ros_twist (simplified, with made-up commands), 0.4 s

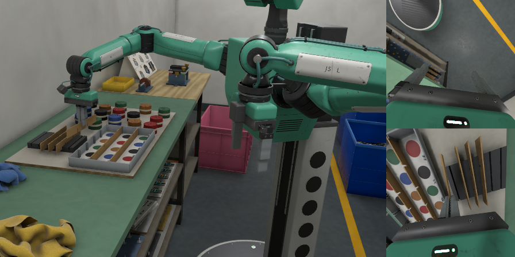R 650 -279 103, 0 0 -100, 82 -57 0, 2. L 356 467 268, 0 0 -100, 0 100 0, 110. Base. Camera 726 1153 594, -32 -89 -34, -95 32 5

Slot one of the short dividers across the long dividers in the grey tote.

right_twist: {linear: {x: -0.072, y: -0.011, z: 0.009}, angular: {x: 0.00, y: 0.00, z: -0.72}}
right_gripper: {position: 0.000}
left_twist: {linear: {x: 0.000, y: 0.000, z: 0.000}, angular: {x: 0.00, y: 0.00, z: 0.00}}
left_gripper: {position: 0.110}
cmd_vel: {linear: {x: 0.000, y: 0.000}, angular: {z: 0.000}}
